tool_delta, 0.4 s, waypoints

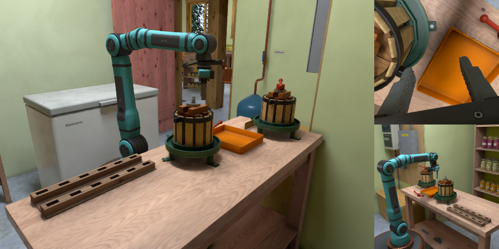R 74 257 1169, 0 100 0, 1 0 100, 58. Base. Camera 500, 0 32 95, 100 0 0

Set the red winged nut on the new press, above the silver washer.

R470614609500499444500
